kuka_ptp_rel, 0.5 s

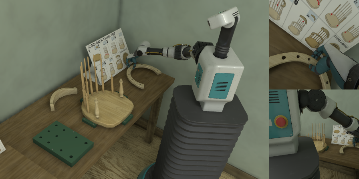R joints 3 58 59 56 -45 10, 348 -707 45, -10 7 -99, 82 -56 -12, 23, tips 16 26 124, 24 63 125, 6 63 125, -10 40 60, -21 39 54. Torso joints 348. Base. Camera 559 1177 1244, -11 -79 -60, -99 5 12

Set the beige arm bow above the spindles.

PTP_REL {A1 -2.78, A2 2.47, A3 3.13, A4 1.35, A5 -0.12, A6 2.81}
GRIP(8.0)
SET_thumb({thumb_x 0.4, thumb_y 1.5, thumb_z -0.6})
SET_ring({ring_x 0.2, ring_y 1.2, ring_z -2.9})
SET_little({little_x -0.7, little_y 1.9, little_z -3.1})
